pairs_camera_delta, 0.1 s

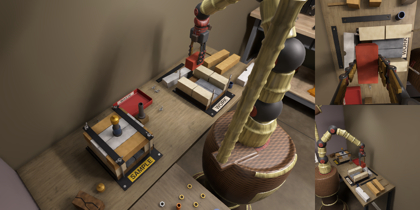R 222 -275 1272, -1 68 73, 70 52 -48, 56. Base. Camera 981, 0 -67 -74

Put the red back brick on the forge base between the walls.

position x=+1 y=+21 z=+29 rotation rx=+0.9 ry=-0.5 rz=-0.7 grip=-12 | base forward=+0 left=+0 turn_left=+0.0
